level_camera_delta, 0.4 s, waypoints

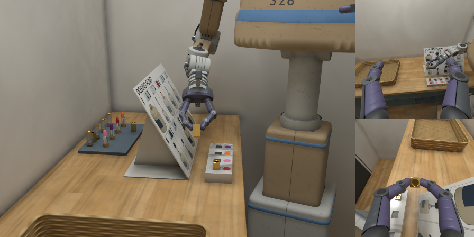R 49 335 980, -6 56 -83, -100 0 7, 14, tips 0 -15 145, 0 15 146. L 369 25 812, -97 15 17, 18 3 98, 126, tips 0 75 146, 0 -74 147. Base. Camera 1354, 0 30 95, 100 1 0

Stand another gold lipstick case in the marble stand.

R551561538549508495487t500520490i500470484 L500500500 B500500500
